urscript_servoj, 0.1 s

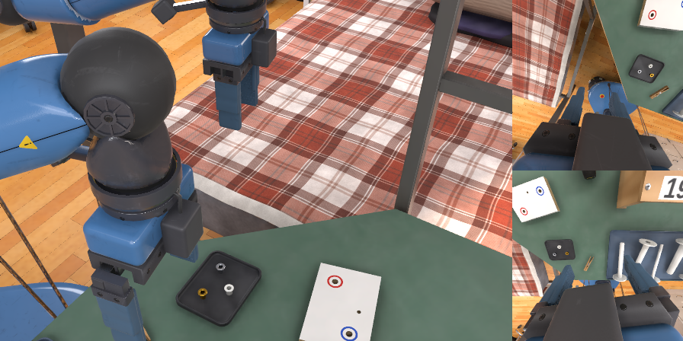R joints -21 17 93 0 -110 21, 504 -50 879, 0 0 -100, 0 -100 0, 94. L joints 5 6 108 -1 -114 -5, 460 250 876, 0 1 -100, 0 -100 -1, 47. Torso joints 698. Camera 708 -318 1313, -28 70 -66, 93 37 0
servoj([-0.3737, 0.3049, 1.6195, -0.0007, -1.9249, 0.3736]) # right
rq_move(0) # right
servoj([0.0848, 0.1070, 1.8777, -0.0097, -1.9861, -0.0896]) # left
rq_move(127) # left
set_torso([0.698])

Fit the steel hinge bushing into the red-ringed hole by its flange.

servoj([-0.0427, 0.1218, 1.8225, -0.0009, -1.9435, 0.0415]) # left
rq_move(159) # left
